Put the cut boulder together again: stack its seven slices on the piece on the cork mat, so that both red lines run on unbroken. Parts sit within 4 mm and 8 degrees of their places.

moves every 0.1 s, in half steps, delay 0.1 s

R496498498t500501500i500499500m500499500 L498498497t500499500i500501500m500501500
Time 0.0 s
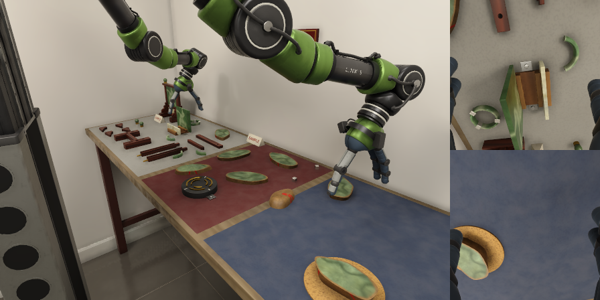C522 R574587402500600500593500538126t500425646i512574647m488574647e512501387 L451587592500600500407500462126t500575645i512426647m488426647e428513523

R499498494500496500500t500509500i500491500m500491500 L509500492503496498500t500491500i500509500m500509500
R502500492502488499500t500512500i500488500m500488500 L523506484509492495500t500488500i500512500m500512500
R505502485501476497500t500511499i500489499m500489499 L545510470515482491500t500489500i500511500m500511500
R507504481502466496500t500510499i500490499m500490499 L566516455520474487500t500489500i500511500m500511500
R509504476502458496500t500503500i500498500m500498500 L577516439523468484500t500497500i500502500m500502500
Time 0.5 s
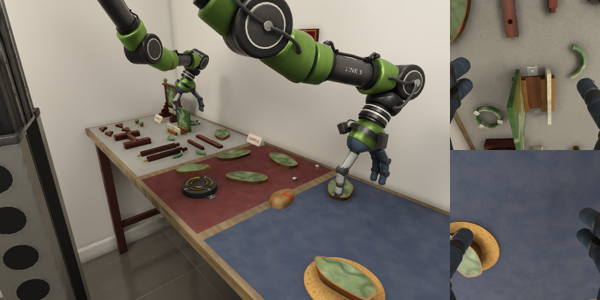C522 R575587401501600500589499546105t500438646i512560647m488560647e512501387 L456588589503600506410505457106t500562646i512439647m488439647e429515520

R510504475502454499500t500513501i500491501m500491501 L581516429522464482500t500489501i500508501m500508501
R511502472502452499500t500504501i500496501m500496501 L576512421521460480500t500498500i500499500m500499500
R509502473500450500500t500512501i500490501m500490501 L570510415517458482500t500492500i500507500m500507500
R509502473499450498500t500497499i500501499m500501499 L562508410513456483500t500501499i500501499m500501499
R508504474499452498500 L557504405508456483500t500494500i500505500m500505500
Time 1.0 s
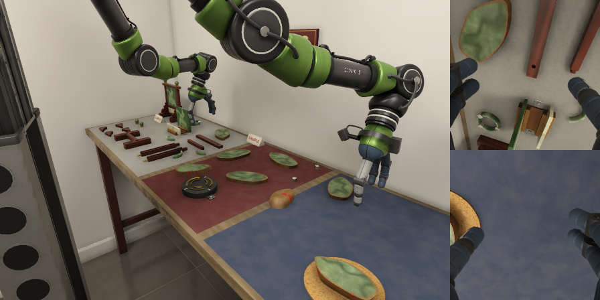C522 R578588396501600502568498573083t500450647i512551648m488551648e510503387 L473592574511597523427524436089t500553646i512446647m488446647e427523505

R508502474499452498500 L547504401505454485500t500503500i500499500m500499500
R509502473500452500500 L539502399500452488500i500499500m500499500
R509502473500452500500i500501500m500501500 L531502401498452492500t500504499
R509502473500452500500 L523500404494452494500
R509502473499452498500 L516500408492452498500
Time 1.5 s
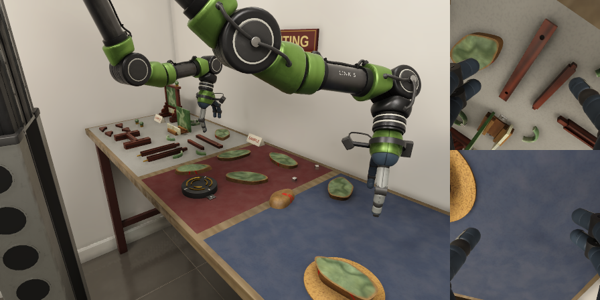C522 R580589391500600502538498592092t500445645i512554646m488554646e507506385 L483592553510595530455531416091t500555646i512447647m488447647e423528492

R508504474499450498500 L510498412489452502500
R508504474500450500500 L503496414489452505500
R508504474500452500500 L499492414490452506500
R509502473500452500500 L493488413491452508500
R508502474499452498500 L490484410492452510500
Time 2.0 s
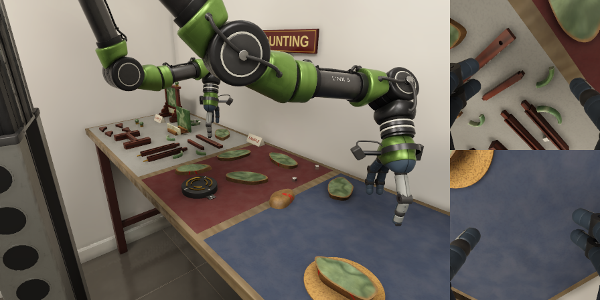C522 R583590385499600503503497600093t500445645i512555646m488555646e502511383 L484592534498597525487524404092t500555645i512446647m488446647e419530485

R508502474500452500500 L483480407492452510500
R508504474502452499500 L481476404490454511500
R509502473502452499500 L478474403490454511500
R508504474502452499500 L476472402488456512500
R508502474499452498500 L476474414490462511500
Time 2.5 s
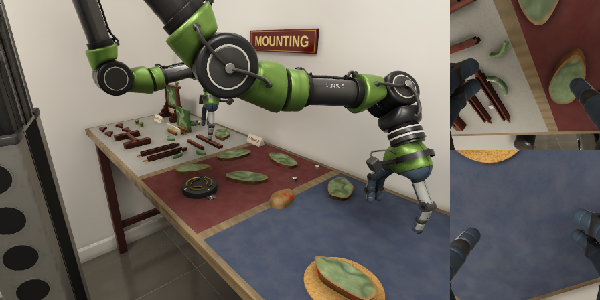C522 R585591380498600503467497594093t500445645i512555646m488555646e498515379 L481587514483597516520519404092t500555645i512446647m488446647e413532478

R509502473499452498500 L478476429491470508500
R509502473499452498500 L482484452494480506500
R510500475498454497500 L490490476
R509500476498460497500
R506498480498468497500 L497498499498498501500
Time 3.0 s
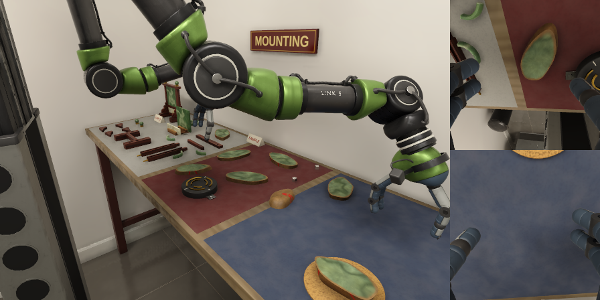C522 R587592374498600501437498577093t500445645i512555646m488555646e494518376 L477584502476597508535516408092t500555645i512446647m488446647e408533474

R503498486498478497500
R500498493
L497500499
hold
hold
hold
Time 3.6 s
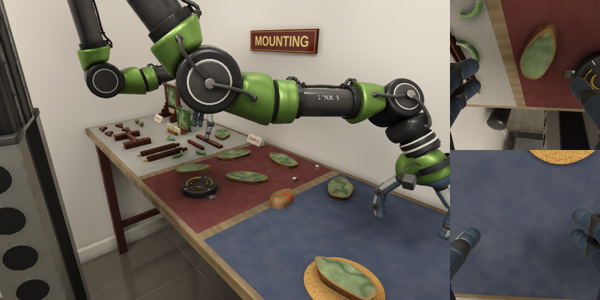C522 R588592372500600500428500569093t500445645i512555646m488555646e491520374 L477584502476597507536516408092t500555645i512446647m488446647e408533474

hold
hold
R496496500 L496498500
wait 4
R497504499 L499506498
R497518499e505514501 L499518498e503518501
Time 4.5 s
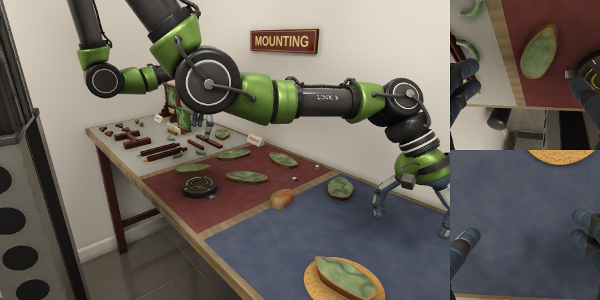C522 R588592372500600500428500569093t500445645i512555646m488555646e491520374 L477584502476597507536516408092t500555645i512446647m488446647e408533474

R497536499e505532501 L497536499e503534501
R498550501e505544501 L497552499e503548501
R498554501e505548501 L498556501e503552501
R498550501500500500500e505550501 L498550501e503552501
R497536499e503546501 L498536501e503548501
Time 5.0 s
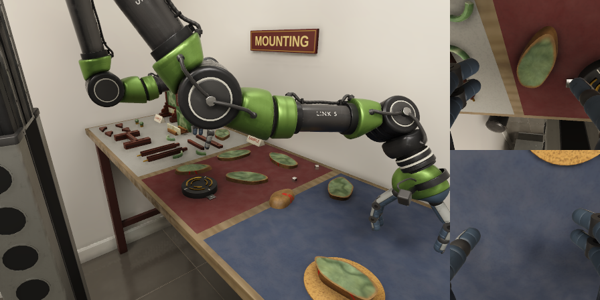C522 R588601372499600500428500569093t500445645i512555646m488555646e491526374 L477593502476597507536516408092t500555645i512446647m488446647e407539474

R497516499
hold
R497498499
hold
hold
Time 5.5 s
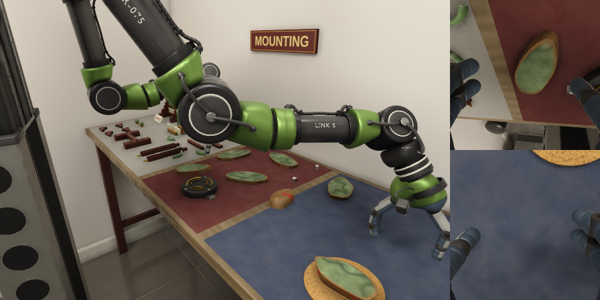C522 R588604372499600500428500569093t500445645i512555646m488555646e491532374 L477596502476597507536516408092t500555645i512446647m488446647e408545474

hold
B500508508
B501522522
B501537537
B501548547
B501553553
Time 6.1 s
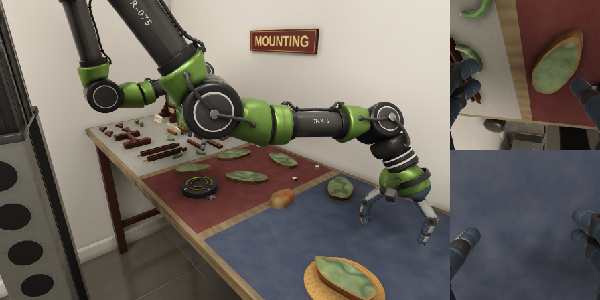C522 R588605390499600501424499564093t500445645i512555646m488555646e490532388 L469595512475597506541517410092t500555645i512446647m488446647e401545482

L494500506499500498500 B501552552
B500544544
B500531531
B500514516
hold
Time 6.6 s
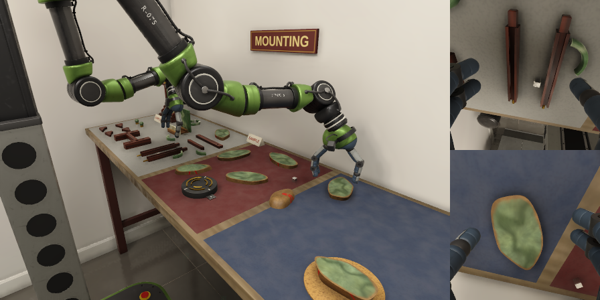C522 R577604448500600499414500550093t500445645i512555646m488555646e483532426 L438597549476597500556514419092t500555645i512446647m488446647e378545503

hold
hold
hold
hold
hold
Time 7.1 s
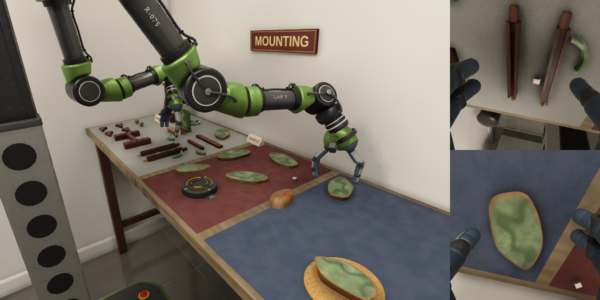C522 R579605447499600500413499550093t500445645i512555646m488555646e483532427 L440596546475597501557516419092t500555645i512446647m488446647e378545503

hold
hold
hold
hold
hold
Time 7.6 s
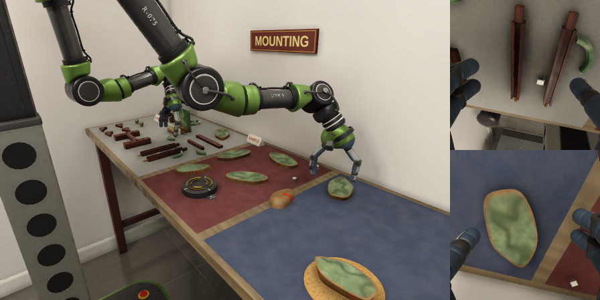C522 R577604448499600500413500550093t500445645i512555646m488555646e483532427 L438596548475597501557515419092t500555645i512446647m488446647e378545504

hold
R511498510
R527502517500498500500
R540522523500494500500
R541542522502494499500
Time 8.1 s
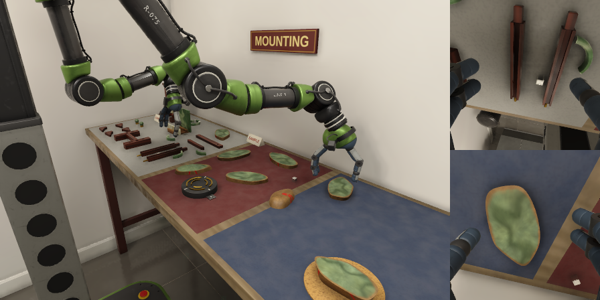C522 R579605449499600500413500549093t500445645i512555646m488555646e485531428 L438596548475597501557515419092t500555645i512446647m488446647e378545504

R528554516502494499500
R514552508
R502542503
R497530499
hold
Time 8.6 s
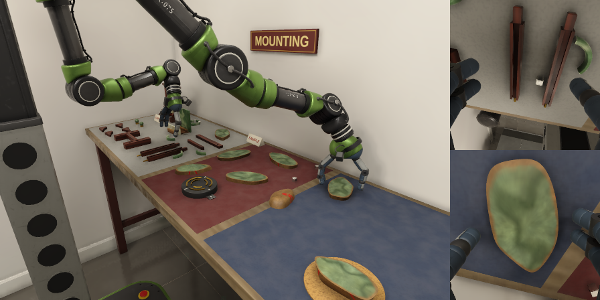C522 R586615452499600500411499547093t500445645i512555646m488555646e497521432 L439596548475597501557515419092t500555645i512446647m488446647e378545504

hold
R497500499
hold
hold
hold
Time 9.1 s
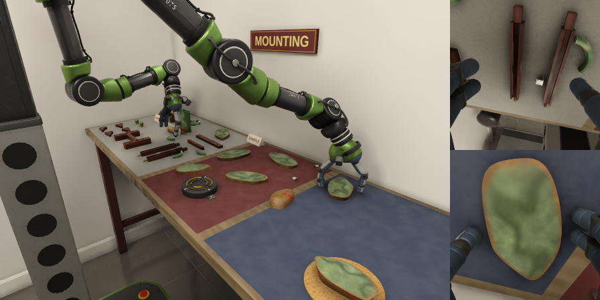C522 R586617452500600501411499546093t500445645i512555646m488555646e499519433 L439596547475597501557515419092t500555645i512446647m488446647e378545504

R496498500
R495502499
R497506499
R496508498
R496496498
R495496499
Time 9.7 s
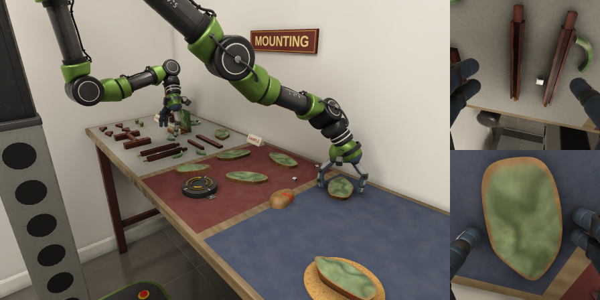C522 R586618452500600501411499546093t500445645i512555646m488555646e501517434 L438596547475597501557515419092t500555645i512446647m488446647e378545504

hold
hold
hold
hold
Rt500508500i500492500m500492500
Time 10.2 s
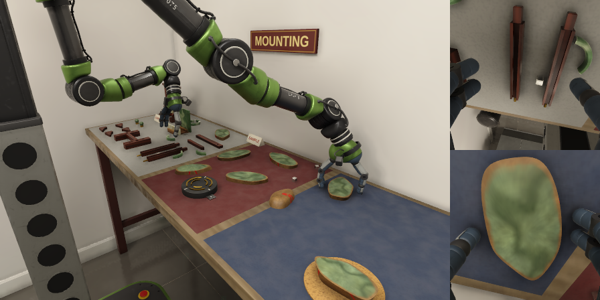C522 R586617452499600501411499546093t500444645i512555646m488555646e500519433 L439596547475597501557515419092t500555645i512446647m488446647e378545504

Rt500513500i500488500m500488500
Rt500513500i500488500m500488500
Rt500512500i500488500m500488500
Rt500500501i500488500m500488500
Rt500501500i500499500m500499500
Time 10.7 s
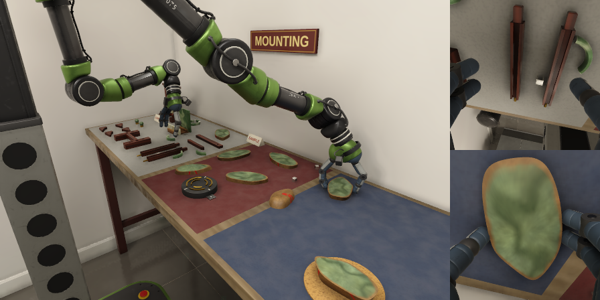C522 R586617452500600501411499546069t500457645i512543646m488543646e500519433 L439596547475597501557515419092t500555645i512446647m488446647e378545504

Rt500510499i500495500m500495500
Rt500521497i500490499m500490499
Rt500527495i500484498m500483498
Ri500483498m500482498
R496494498t500525495i500481497m500480497 L504500507502496499500
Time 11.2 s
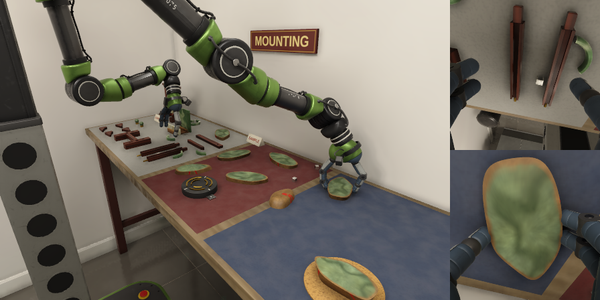C522 R586617452499600501411499546066t500458645i512541647m488542647e500519433 L439596547475597501557515419092t500555645i512446647m488446647e378545504

R496488498 L517500520501490497500
R499474498 L535502537501480495500
R500452500 L553504559504470491500
R502442492499498494500 L567504576505462490500
R502446473496494482500 L576504587507458489500
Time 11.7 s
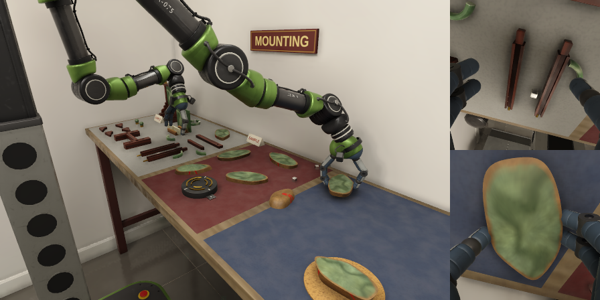C522 R586613452500600501411500546065t500459645i512541647m488542647e497522432 L446597554478598499567514427092t500555645i512446647m488446647e382545507

R500458453493490469500 L580504592506456487500
R497468441489488460500 L580504592506456487500
R491474435489486455500 L580502592506456487500
R485474437489484455500 L581502591506454487500
R478470436489482455500 L582504593508454486500
